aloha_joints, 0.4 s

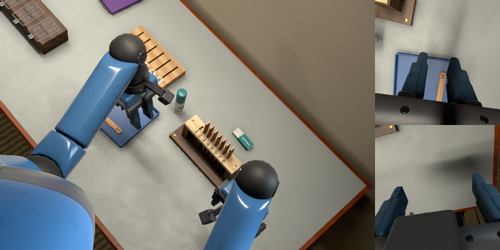R joints -27 24 86 0 -110 27, 519 7 939, 0 0 -100, 0 -100 0, 94. L joints 21 18 86 15 -106 78, 519 329 895, 3 -25 -97, -99 -11 -1, 30. Torso joints 744. Camera 89 -141 2132, 36 28 -89, 77 -62 12
[0.372, 0.310, 1.495, 0.254, -1.856, 1.370, 0.32, -0.469, 0.415, 1.497, 0.000, -1.911, 0.469, 1.00, 0.744]

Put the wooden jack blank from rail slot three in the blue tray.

[0.353, 0.468, 1.379, 0.586, -1.951, 1.487, 0.32, -0.468, 0.415, 1.495, 0.000, -1.911, 0.468, 1.00, 0.744]
